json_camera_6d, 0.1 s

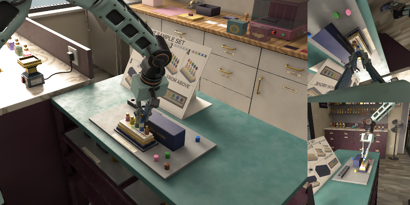R -39 47 982, -17 64 75, -90 21 -39, 14. Camera 645, 1 -87 -50
{"arm": {"position": [-0.039, 0.047, 0.982], "rotation": [0.408, 0.735, -0.542, -0.897, 0.214, -0.386], "gripper": 0.014}}

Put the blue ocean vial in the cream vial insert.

{"arm": {"position": [-0.039, 0.052, 0.983], "rotation": [0.408, 0.734, -0.542, -0.897, 0.214, -0.386], "gripper": 0.008}}
